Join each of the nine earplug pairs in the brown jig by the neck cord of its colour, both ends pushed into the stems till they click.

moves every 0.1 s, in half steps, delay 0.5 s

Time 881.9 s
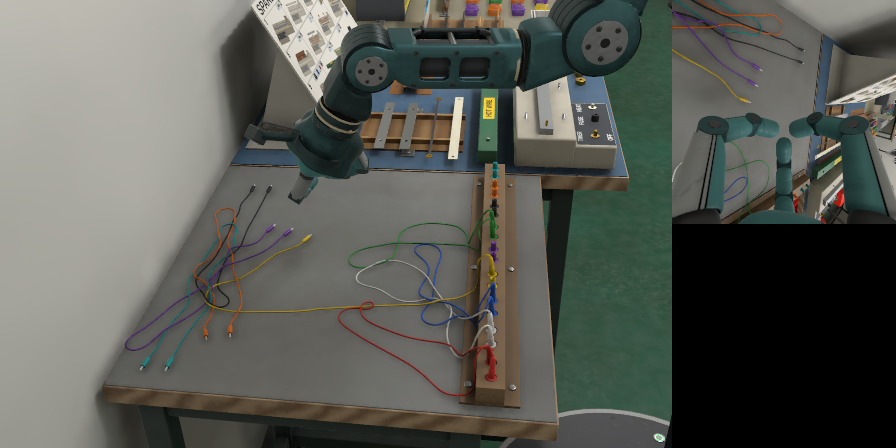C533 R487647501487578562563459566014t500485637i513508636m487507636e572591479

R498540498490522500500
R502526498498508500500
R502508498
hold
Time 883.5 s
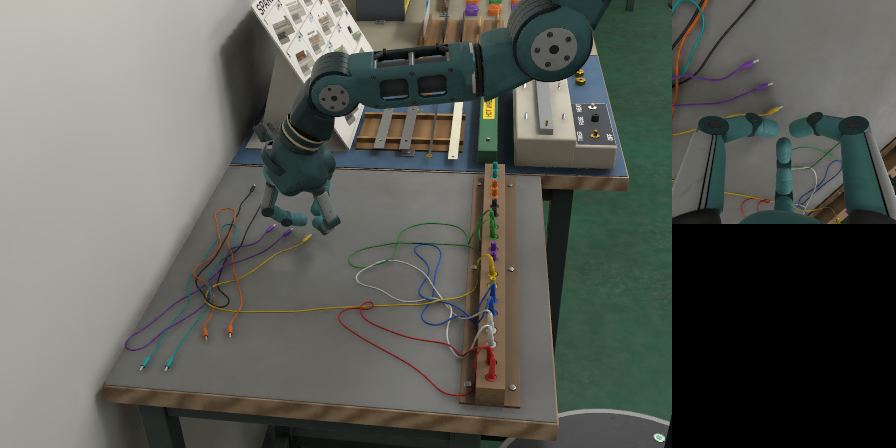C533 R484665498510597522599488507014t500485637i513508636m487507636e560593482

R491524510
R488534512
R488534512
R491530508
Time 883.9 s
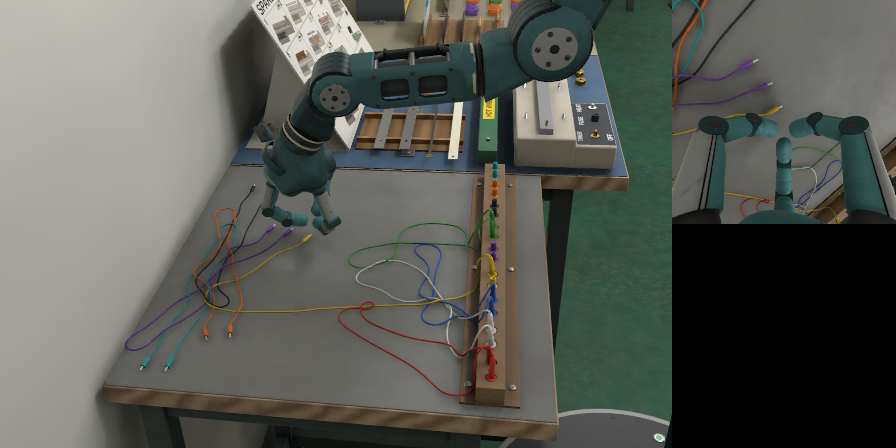C533 R484665498510597522599488507014t500485637i513508636m487507636e560593482

R496522503
R500512500
hold
R502504500
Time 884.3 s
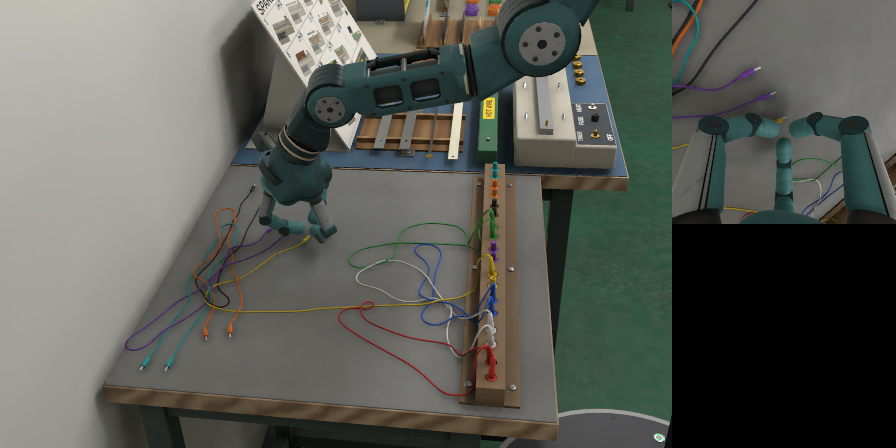C533 R482670500511597522599488507014t500485637i513508636m487507636e557592483

hold
Rt500505501i496498500m504498501
hold
Rt500504500i496498500
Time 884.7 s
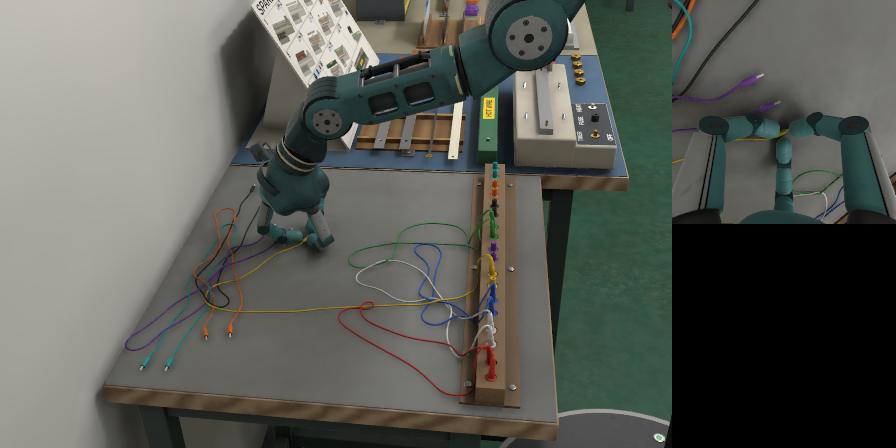C533 R481674501510597522599488507013t500485636i513508636m487507636e553590483

Rt500499500i496498500
Rt500499500i496498500m499500500
Ri496498500
Ri499500500m501499500
Rt500503498i498499498m504498498
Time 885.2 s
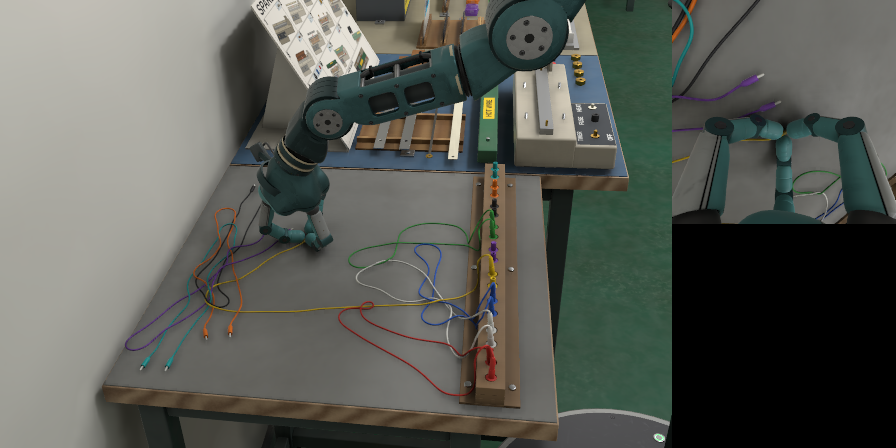C533 R481674501510597522599489507006t500490637i511506636m490506636e553590483

Rt500504497i496497496m506496496
Rt500505497i494497496m507496495
R500504500
hold
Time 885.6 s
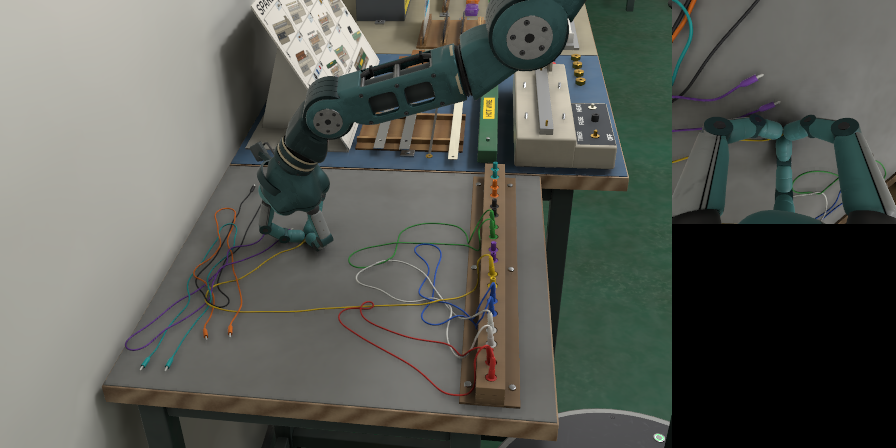C533 R481674501510597522599488507004t500489637i507504636m490506636e553590483

hold
hold
R500494500
R500480500
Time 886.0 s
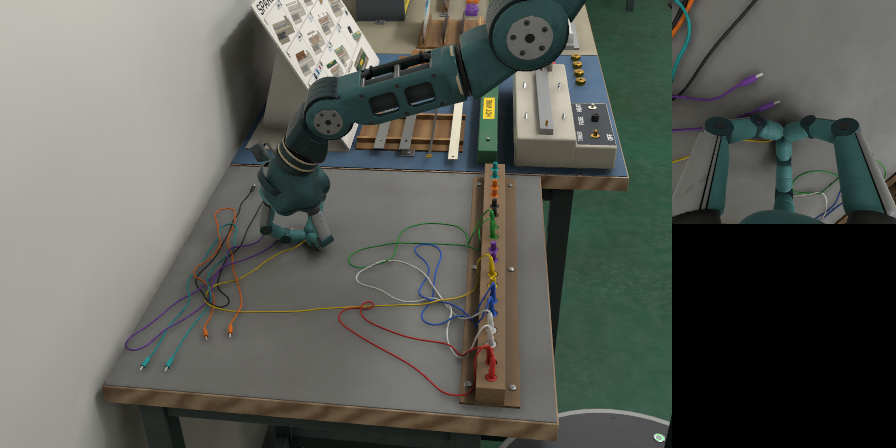C533 R481674501510597522599488507003t500490636i507504635m491505636e553590483

R500458500
R500440500500496500500
R498424500506482501500
R492414501515466504500
R484432503527440504500
